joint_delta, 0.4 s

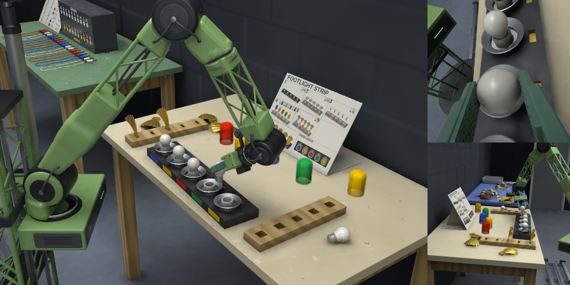R joints 6 35 117 28 77 -153, 599 52 119, -60 52 -60, 73 67 -14, 43. Torso joints 547. Base. Camera 580 -1455 959, 0 90 -44, 100 0 0

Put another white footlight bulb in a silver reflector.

R506494549529489382498 B500500500
